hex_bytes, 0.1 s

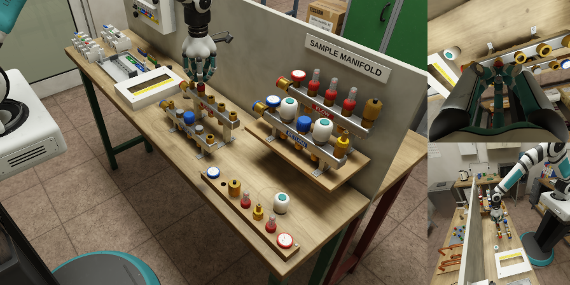R -53 579 948, 0 100 0, -58 0 -82, 11, tips 0 -13 145, 12 -5 146, 8 11 146, -9 11 146, -13 -5 146. Base. Camera 768, -1 68 74, 100 2 0

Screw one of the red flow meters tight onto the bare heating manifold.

80080080080980377AEC5800800800800800800800800800800800800800800800800800800
